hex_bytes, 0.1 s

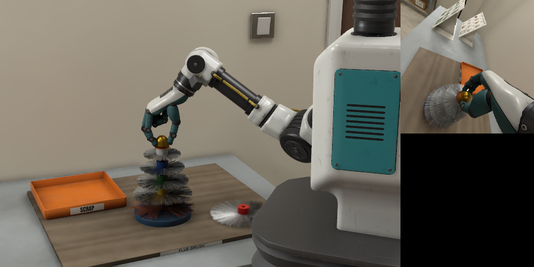R -95 489 1531, 1 100 1, -100 1 -2, 21, tips 15 29 124, 24 65 125, 6 64 125, -10 41 57, -21 40 52. Base. Camera 1468, 0 29 96, 100 0 0

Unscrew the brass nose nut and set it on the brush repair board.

7FE7FA8008028055A0EEA800800800800800800800800800800800800800800800800800800
